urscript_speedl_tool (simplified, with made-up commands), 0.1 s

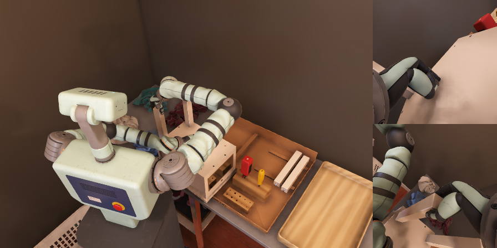R -220 900 1042, 0 100 0, -74 0 67, 28, tips 8 18 104, 18 57 105, 4 61 105. L -55 1130 1018, 33 91 26, -71 42 -56, 0, tips 18 -37 68, 14 -44 106, 5 -37 62. Base. Camera 1373, -6 69 72, 100 9 0

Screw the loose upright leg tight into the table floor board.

right: speedl(in_tool([-0.006, -0.002, 0.002, -0.01, 0.00, 1.07]), a=5)
right: rq_move(214)
right: set_thumb([0.015, 0.030, -0.032])
right: set_index([0.002, -0.022, -0.010])
right: set_middle([-0.005, -0.026, -0.009])
left: speedl(in_tool([0.000, 0.000, 0.000, 0.00, 0.00, 0.00]), a=5)
left: rq_move(255)
left: set_thumb([0.000, 0.000, 0.000])
left: set_index([0.000, 0.000, 0.000])
left: set_middle([0.000, 0.000, 0.000])
set_base([0.000, 0.000, 0.00])
